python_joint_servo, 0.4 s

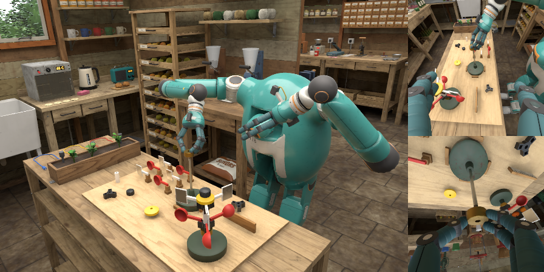R joints 81 68 -55 131 67 -74 -24, 464 -118 246, 54 27 -80, -33 94 10, 26, tips 0 -21 145, 12 24 146, -12 20 146. L joints 60 60 -4 105 -66 93 -125, 428 170 383, 7 -78 -62, -99 0 -11, 126, tips 0 75 145, 12 -74 147, -12 -74 147. Torso joints 477. Base. Camera 1181 685 715, -66 -66 -36, -70 72 -3
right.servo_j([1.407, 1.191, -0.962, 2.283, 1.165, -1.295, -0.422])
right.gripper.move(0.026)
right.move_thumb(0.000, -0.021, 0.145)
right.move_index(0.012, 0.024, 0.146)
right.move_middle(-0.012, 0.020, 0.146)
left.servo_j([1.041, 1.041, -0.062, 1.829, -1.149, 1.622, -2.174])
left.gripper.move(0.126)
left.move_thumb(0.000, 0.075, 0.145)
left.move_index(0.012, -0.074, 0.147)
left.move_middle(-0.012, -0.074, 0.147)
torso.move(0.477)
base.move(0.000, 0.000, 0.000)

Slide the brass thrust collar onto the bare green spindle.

right.servo_j([1.387, 1.187, -0.972, 2.286, 1.138, -1.285, -0.416])
right.gripper.move(0.011)
right.move_thumb(0.000, -0.004, 0.139)
right.move_index(0.012, 0.005, 0.139)
right.move_middle(-0.012, 0.009, 0.143)
